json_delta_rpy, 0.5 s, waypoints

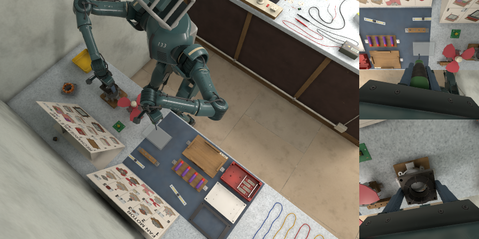R 425 -94 109, 0 0 -100, 18 -98 0, 78. L 388 331 320, -1 1 -100, -5 -100 -1, 29. Base. Camera 599 780 1422, -25 -31 -92, -77 64 0

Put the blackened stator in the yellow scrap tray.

{"right": {"position": {"x": -3.4, "y": -196.0, "z": 14.6}, "rotation": {"roll": 0.1, "pitch": -0.1, "yaw": -0.1}, "grip": 0.62}, "left": {"position": {"x": -0.2, "y": -0.6, "z": 0.5}, "rotation": {"roll": 0.1, "pitch": -0.1, "yaw": 0.0}, "grip": 0.01}, "base": {"forward": 0.0, "left": 0.1, "turn_left": 0.0}}
